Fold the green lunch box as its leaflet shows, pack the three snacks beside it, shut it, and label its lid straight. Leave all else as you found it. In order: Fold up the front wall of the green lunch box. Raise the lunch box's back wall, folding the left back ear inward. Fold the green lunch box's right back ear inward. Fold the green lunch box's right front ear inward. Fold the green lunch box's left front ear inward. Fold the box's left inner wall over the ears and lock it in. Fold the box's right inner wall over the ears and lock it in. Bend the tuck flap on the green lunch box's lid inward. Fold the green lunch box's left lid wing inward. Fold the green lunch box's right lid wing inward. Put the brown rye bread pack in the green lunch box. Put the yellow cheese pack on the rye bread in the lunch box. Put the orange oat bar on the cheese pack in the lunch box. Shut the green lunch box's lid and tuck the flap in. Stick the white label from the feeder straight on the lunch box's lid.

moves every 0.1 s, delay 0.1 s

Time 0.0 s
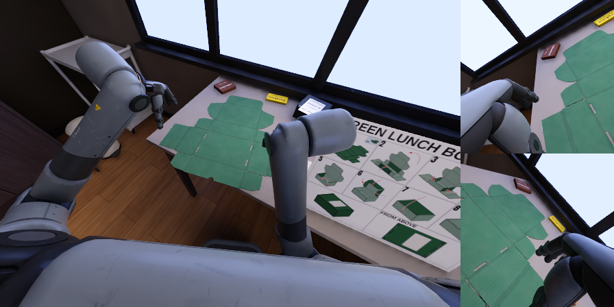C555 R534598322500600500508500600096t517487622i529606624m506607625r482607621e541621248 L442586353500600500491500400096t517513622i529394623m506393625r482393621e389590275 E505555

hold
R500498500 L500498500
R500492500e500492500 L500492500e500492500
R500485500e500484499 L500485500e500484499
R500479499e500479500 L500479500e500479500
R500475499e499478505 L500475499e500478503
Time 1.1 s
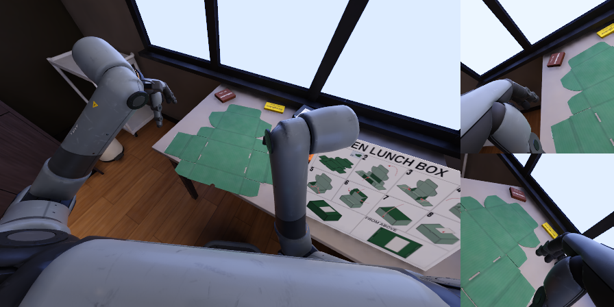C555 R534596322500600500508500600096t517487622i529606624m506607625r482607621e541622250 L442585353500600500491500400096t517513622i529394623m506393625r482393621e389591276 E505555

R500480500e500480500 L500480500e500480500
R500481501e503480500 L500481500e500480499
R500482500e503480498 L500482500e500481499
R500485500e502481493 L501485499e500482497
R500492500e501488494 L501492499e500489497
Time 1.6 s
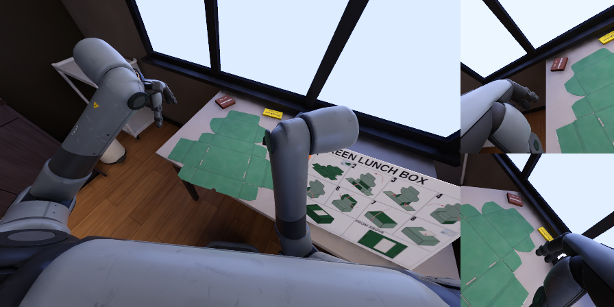C555 R534597322500600500508500600096t517487622i529606624m506607625r482607621e541622250 L442585353500600500491500400096t517513622i529394623m506393625r482393621e389591276 E505555

hold
hold
hold
hold
hold
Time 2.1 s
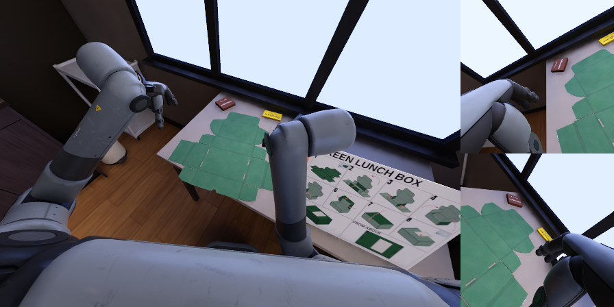C555 R534598322500600500508500600096t517487622i529606623m506607625r482607621e541621248 L442587353500600500491500400096t517513622i529394623m506393625r482393621e389591275 E505555

B500500502
B499500508
B497500518
B496500527
L498499499 B495500535
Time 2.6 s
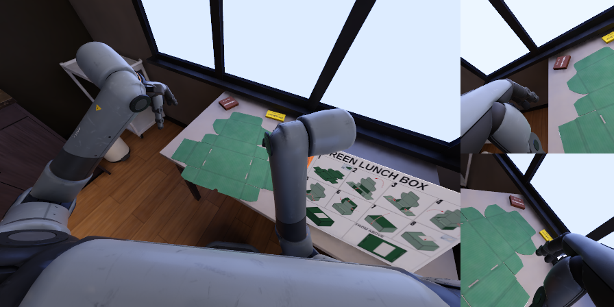C555 R534598322500600499508501600096t517487622i529606623m506607625r482607621e541621248 L442586353500600500491500400096t517513622i529394623m506393625r482393621e389591276 E505555

L498499499 B493500542
R499500500 B492500549
B491500556
L499500499 B491499562
B490499567
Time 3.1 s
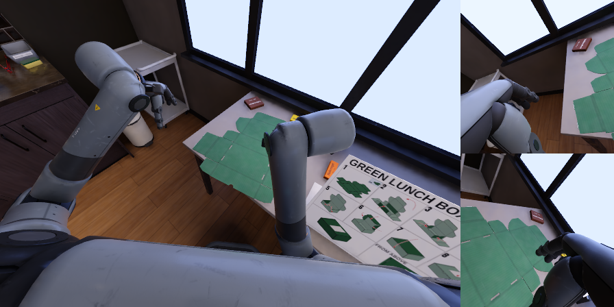C555 R534598322500600500508500600096t517487622i529606623m506607625r482607621e542621248 L442586353500600500491500400096t517513622i529394623m506393625r482393621e390591278 E505555

B489499571
B488499575
R500499499 B488499578
L500499499 B487499580
B487499582
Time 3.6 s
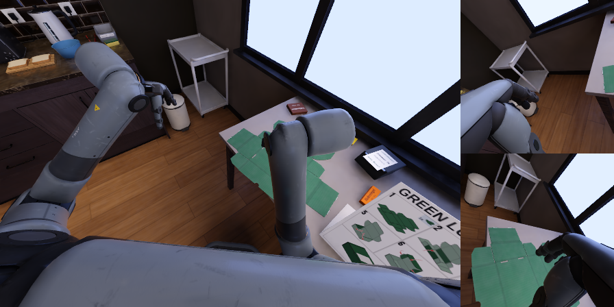C555 R534598322500600500508500600096t517487622i529606623m506607625r482607621e542621248 L442586353500600500491500400096t517513622i529394623m506393625r482393621e391591279 E505555

B487499582
B488499582
B488499580
B488499577
B488499574
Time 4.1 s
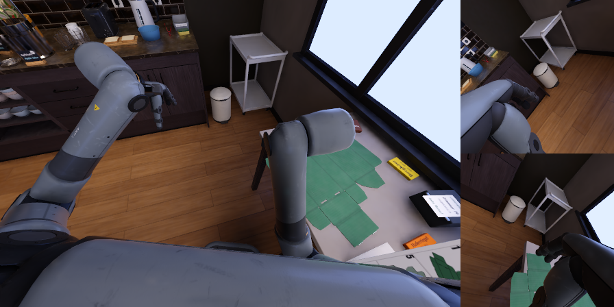C555 R534598322500600499508500600096t517487622i529606623m506607625r482607621e542621248 L442586353501600500491500400096t517513622i529394623m506393625r482393621e391591279 E505555

B489499570
B490499565
L501500500 B491499559
B492499552
B493499546
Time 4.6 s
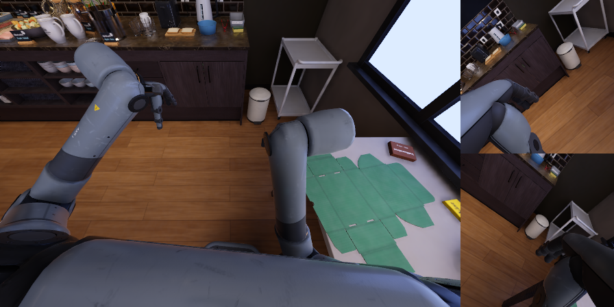C555 R534598322500600500508500600096t517487622i529606623m506607625r482607621e542621248 L442586353501600500491500400096t517513622i529394623m506393625r482393621e390591278 E505555

R501500500 B494499539
L501500500 B495499531
R501500500 B496500523
L502500501 B497500515
R502500500
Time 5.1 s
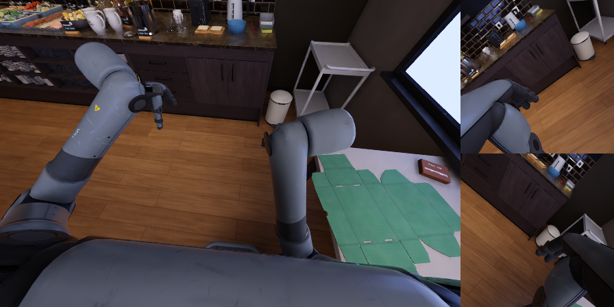C554 R534598322501600500508500600096t517487622i529606623m506607625r482607621e542621248 L442586353501600500491500400096t517513622i529394623m506393625r482393621e389591276 E505555

B505500501
B516500500
B528500500
B540500501
B550500502
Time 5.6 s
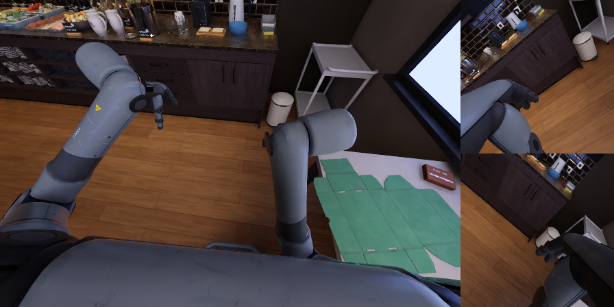C554 R534598322500600500508500600096t517487622i529606623m506607625r482607621e541621247 L442586353500600500491500400096t517513622i529394623m506393625r482393621e389591274 E505555

B556500502
R500501501 B560500502
B563500501
B562500501
B558500501
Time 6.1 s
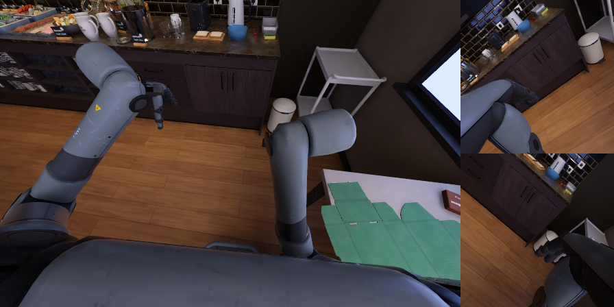C554 R534598322500600500508500600096t517487622i529606623m506607625r482607621e541621245 L442586353500600500491500400096t517513622i529394623m506393625r482393621e389591272 E505555

B552500500
B543500500
B532500500
B520500500
B509500499
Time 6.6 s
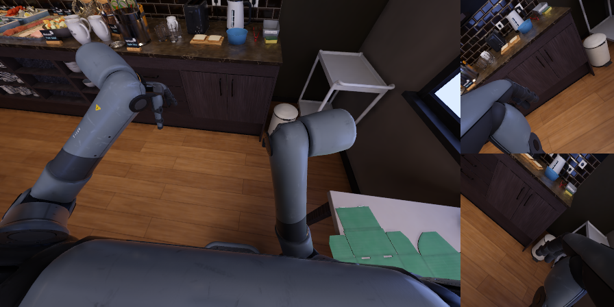C555 R534598322500600499508501600096t517487622i529606623m506607625r482607621e541621246 L442587353500600499491499400096t517513622i529394623m506393625r482393621e389590273 E505555

L500498497 B501500496
B499500489
B499500480
B500500471
L502501502 B500500465
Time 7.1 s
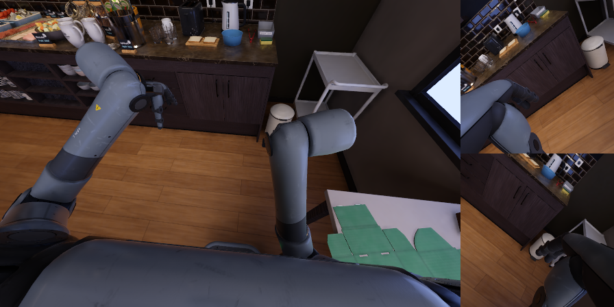C554 R534598322501600500508500600096t517487622i529606623m506607625r482607621e541621249 L442586353501600500491500400096t517513622i529394623m506393625r482393621e389591275 E505555

R502500500 B500500460
L501499499 B500500455
B500500449
B500500444
L501500501 B500500438
